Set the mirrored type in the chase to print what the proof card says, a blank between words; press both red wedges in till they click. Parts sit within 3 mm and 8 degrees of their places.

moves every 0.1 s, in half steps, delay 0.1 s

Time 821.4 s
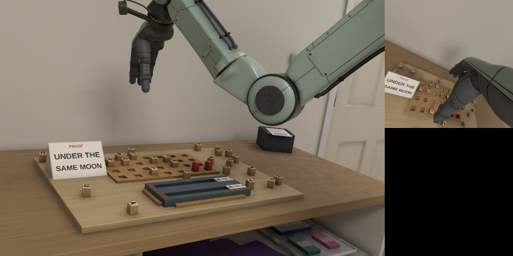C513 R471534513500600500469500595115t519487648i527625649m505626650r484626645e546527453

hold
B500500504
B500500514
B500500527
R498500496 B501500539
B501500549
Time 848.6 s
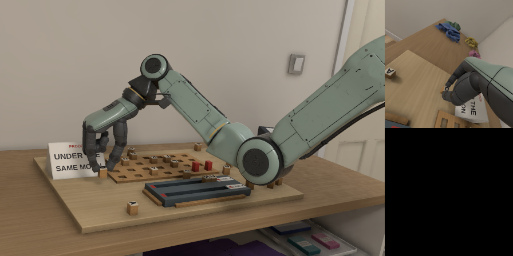C513 R459581485499600500406499466004t519539648i522571650m508553583r487548573e549561455

R585484523499562498500
R598494527499570498500m500500496r500501497
R606500530499576498500
R610502530499580498500m500500497r500501497
R614502530499582498500m500501498
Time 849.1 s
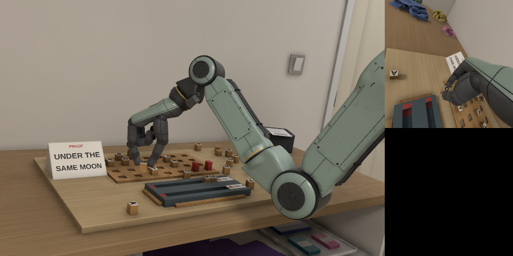C513 R486578492499600500405499531004t519539648i522571651m508553578r487550569e569574444

R615502532501582497500
R611504532501580497500m500501499r499502499
R603508529501576497500
R576514521501556497500
R545518514501534497500
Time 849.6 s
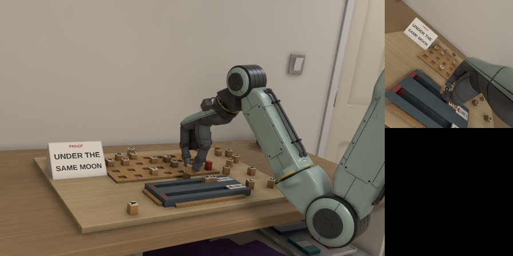C513 R513580499499600500446499584005t519539648i522571651m508554576r486552567e583579433

R520516507501516497500
hold
hold
R500500500
hold
R503508501504502500500
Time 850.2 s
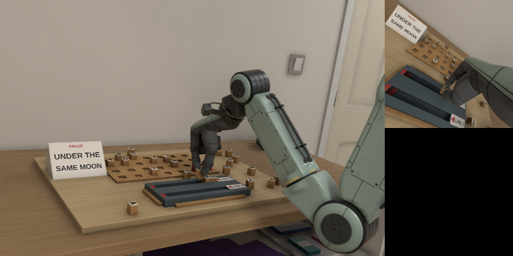C513 R516582500500600501452499588005t519539648i522571651m508554576r486552567e584580432

R504516500507504501500
R503518501t502510498
R503514501
R500510500
hold
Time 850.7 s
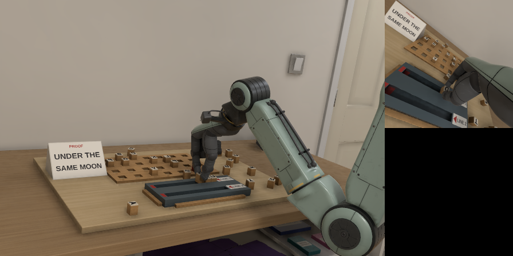C513 R516586501499600504454496589005t520539649i522571651m508554576r486552567e587580429

hold
hold
hold
R503504503t502508498i501492497
R506508504t500503499i500497499
R505508502t500499500i500501500
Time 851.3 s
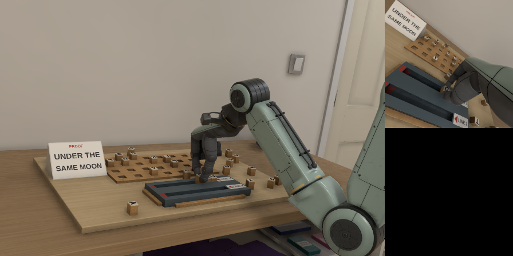C513 R517586501499600504454496589005t520539649i522571650m508554576r486552567e588580428

R503504501
Rt500499500i500501500
Ri500501500
R500496500t500497500i500503500
Rt500494500i499508500m500499503r500498503
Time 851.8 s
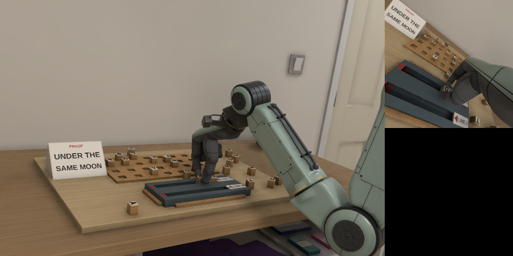C513 R517587501499600504454496589008t520537649i522573651m508554576r486552567e588580428

Rt500494500m500499504r501497507
Rt500497500m500499509r501497508
Rm500500505r501498508
Rr500500506
R500498500m500500503r500500504
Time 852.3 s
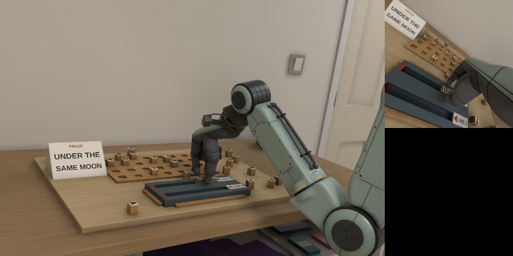C513 R517587501499600504454496589017t520531649i521581651m508553584r487548577e588580428

R500488500e501488497
R500474500e503474497
R500466500m500500503e503466497
R502470499e503470497
R500482500e501482497
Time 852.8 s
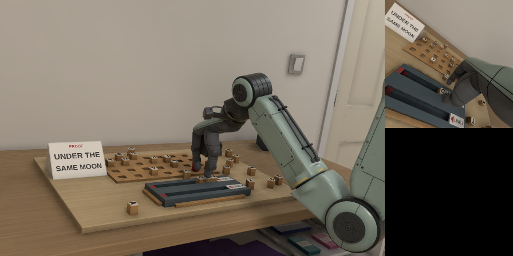C513 R517581501499600504454496589017t520531649i521581651m508553588r487548580e588574428

R500496500m500500502
hold
hold
hold
R507500521500502500500
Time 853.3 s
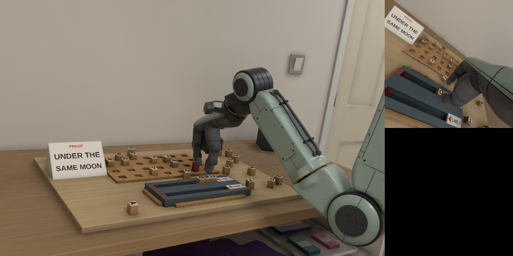C513 R517580501499600504454496589017t520531649i521581651m508553590r487548580e588573428

R515500546
R522502573500504500500
R528502594500504500500
R534502607500504500500
R537502610500504500500
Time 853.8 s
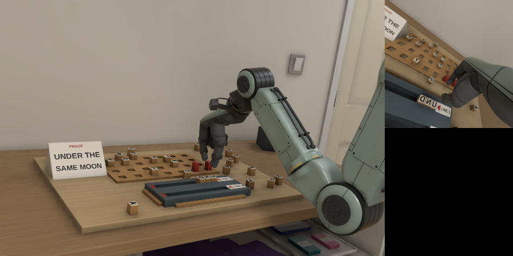C513 R525580525499600503457497590017t520531649i521581651m508553590r487548580e584571438

R535502611500506500500
R536502613500506500500
R536502613500506500500
R536502613500506500500
R533502612500504500500
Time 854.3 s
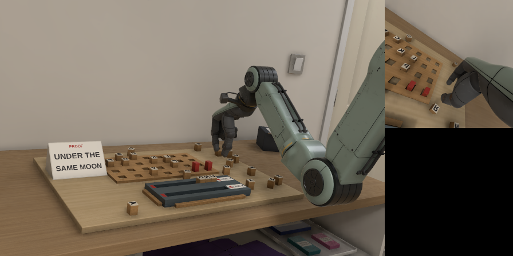C513 R534581556500600501461499592017t520531649i521581651m508553590r487548580e581565457

R534502609500504500500
R534504607500506500500
R531506600
R523512575502504499500
R512516545
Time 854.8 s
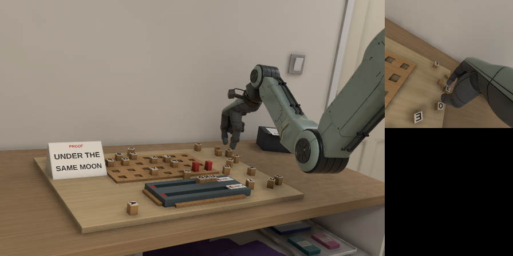C513 R542583580500600499465501593016t520531649i521581651m508553590r487548580e581555476

R506512519
hold
hold
hold
hold
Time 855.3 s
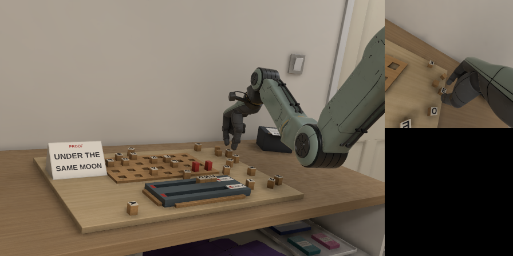C513 R543585582500600500465500594016t520531649i521581651m508553590r487548580e581554477

hold
R497500499
hold
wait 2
R501512502t500504500i500495500
R501522502t500506500i500493500
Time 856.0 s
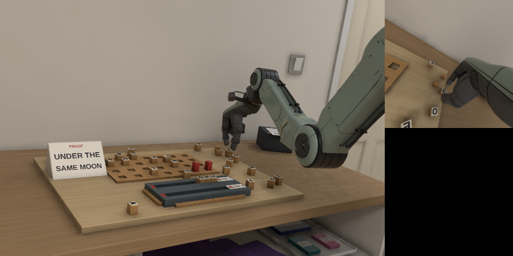C513 R542585582500600500465500594016t520531649i521581651m508553590r487548580e581554477

R501522502t500506500i500493500
R501516502t500505500i501493500
Rt500505500i501493500
Rt500502500
R499500498t500504499i500495498m500500499r500500499
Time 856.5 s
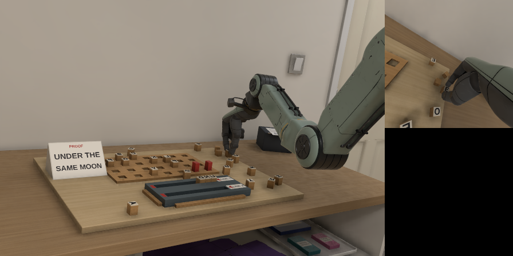C513 R543589583500600500465500594005t520538649i521572651m508553590r487548580e581555477

Rt501506498i501494497m500499496r500500497
R500498500t501508497i501493497r500500496
R499478498500504500500t501511497i502490497m500500496
R496456495500512500500m500500496r500500497
R488452486500532500500m500500496r500500497
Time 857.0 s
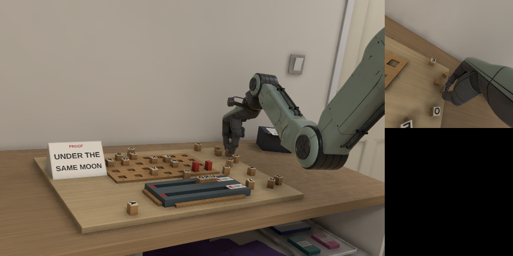C513 R542584582500600500469500595004t520539649i522571650m508552585r487548575e580554477

R481462475500554500500m500500496r500500497
R475476471500566500500m500500496r500501497
R473488472500570500500m500500496r500501497
R475496471497570499500
R474500470497572499500m500501497r500501497
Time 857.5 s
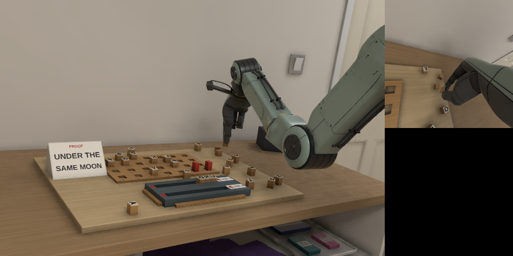C513 R537579576499600500521500598004t520539649i522571650m508552579r487549571e570554474

R472500468500576500500
R472506468500576500500
R472518470499572498500t502510497m500501499r499502499
R475530471497568499500
R483540481497548499500
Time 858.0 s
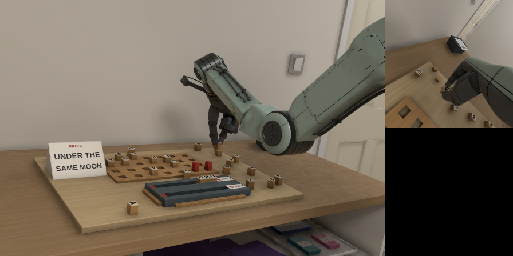C513 R529582566498600501582501557004t520539648i522571651m508554576r486552568e556545477

R494546492499522498500
R498532496
hold
hold
hold
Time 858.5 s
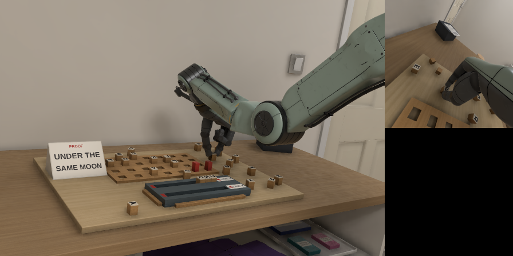C513 R528589565499600501587500549004t520539648i522571651m508554576r486552568e555543478

R500502500499502498500t501508498i501491497
R499504498498502496500t500503499i500497499
R499504498t500499500i500501500
R500502500
Rt500499500i500501500
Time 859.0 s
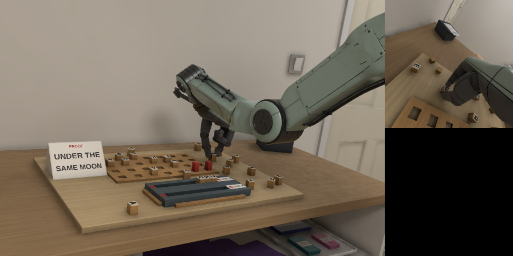C513 R528589565501600500588499548007t520538649i522573651m508554576r486552568e554543478

Ri500501500
R500498500t501497500i500503500
R500492500t500493500i499507500m500500502r500499503
R499478503500496500500i499507499m500501505r500499506
R497464508500488500500t500496500m500499505r500499506
R491466521500462500500t499500500i499502500m499498509r501499506
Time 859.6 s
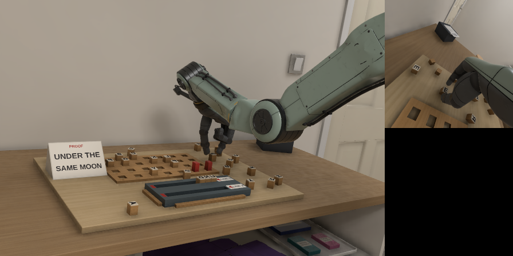C513 R528585566501600500586499552017t520531649i521580650m508554580r486551573e554543478

R485476532500436500500t500501500r501498505
R482488540500420500500m500501504r500498505
R481496543501416502500m500500503
R481500543501418502500m500500503
R480500541501420502500m500500502r500500501
